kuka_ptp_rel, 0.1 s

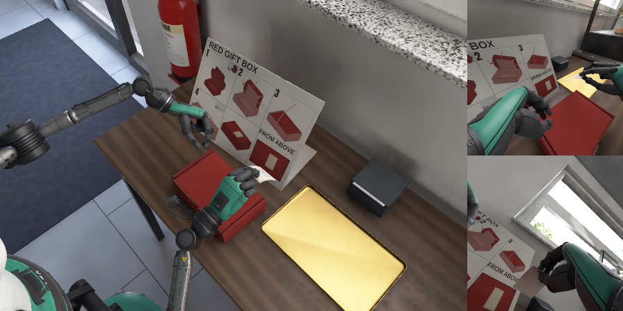R joints 12 13 -27 109 -76 -38 80, 591 -130 173, 92 -13 -36, 35 -6 93, 0, tips 15 42 123, 24 53 125, 6 53 125, -10 43 56, -22 41 51. L joints 67 32 -53 70 96 -63 6, 596 55 146, -31 -54 -78, -87 50 0, 4, tips 15 -37 124, 23 -57 125, 6 -56 125, -10 -40 66, -21 -39 59. Torso joints 286. Base. Camera 219 -409 925, 42 39 -82, 64 -77 -3

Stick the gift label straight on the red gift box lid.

R: PTP_REL {A1 0.32, A2 0.21, A3 -3.73, A4 -0.15, A5 -1.52, A6 -3.51, A7 0.88}
L: PTP_REL {A1 -0.07, A2 -0.05, A3 -0.03, A4 -0.08, A5 -0.02, A6 0.05, A7 -0.07}
